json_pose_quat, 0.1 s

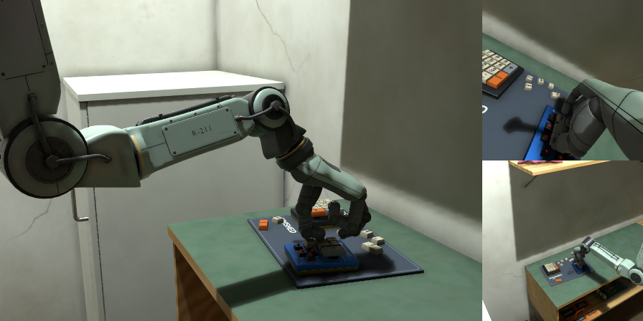R 584 15 41, 0 0 -100, 91 -40 0, 12, tips 22 32 129, 24 73 131, 8 53 78, -13 50 69. Camera 62 -713 394, 42 88 -23, 90 -44 -2
{"arm": {"position": [0.584, 0.015, 0.041], "rotation": [0.000, -0.838, -0.546, -0.002], "gripper": 0.012, "thumb": [0.022, 0.032, 0.129], "index": [0.024, 0.073, 0.131], "middle": [0.008, 0.053, 0.078], "ring": [-0.013, 0.050, 0.069]}}

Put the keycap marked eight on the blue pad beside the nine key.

{"arm": {"position": [0.598, 0.022, 0.046], "rotation": [0.000, -0.821, -0.571, -0.002], "gripper": 0.010, "thumb": [0.022, 0.035, 0.129], "index": [0.023, 0.075, 0.131], "middle": [0.008, 0.053, 0.081], "ring": [-0.013, 0.049, 0.072]}}
